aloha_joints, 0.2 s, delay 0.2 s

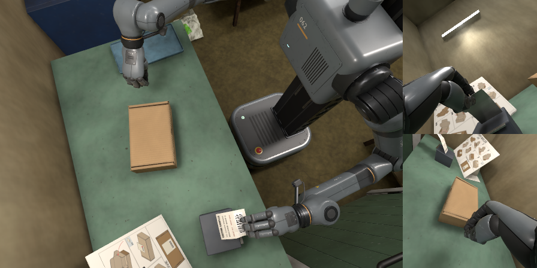R joints 49 49 -27 99 77 -85 -12, 619 -166 948, -5 -7 -100, 55 83 -9, 0, tips 17 42 123, 24 54 125, 6 51 124, -13 51 121. L joints -32 32 15 123 -32 12 71, 485 381 956, 87 -14 -47, -47 6 -88, 0, tips 17 -40 123, 24 -52 125, 6 -53 125, -13 -48 120. Torso joints 564. Base. Camera 579 294 1657, -10 -28 -96, -93 37 -1
[-0.559, 0.560, 0.261, 2.148, -0.554, 0.205, 1.243, 0.00, 0.017, -0.040, 0.123, 0.024, -0.052, 0.125, 0.006, -0.053, 0.125, -0.013, -0.048, 0.120, 0.861, 0.852, -0.467, 1.721, 1.336, -1.478, -0.208, 0.00, 0.017, 0.042, 0.123, 0.024, 0.054, 0.125, 0.006, 0.051, 0.124, -0.013, 0.051, 0.121, 0.564, 0.000, 0.000, 0.000]

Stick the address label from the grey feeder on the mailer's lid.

[-0.323, 0.578, 0.005, 2.160, -0.635, -0.047, 1.208, 0.01, 0.019, -0.051, 0.119, 0.023, -0.046, 0.122, 0.006, -0.050, 0.123, -0.013, -0.048, 0.120, 0.902, 0.814, -0.496, 1.667, 1.317, -1.470, -0.211, 0.00, 0.017, 0.045, 0.122, 0.024, 0.052, 0.123, 0.006, 0.050, 0.124, -0.013, 0.052, 0.121, 0.564, 0.000, 0.000, 0.000]
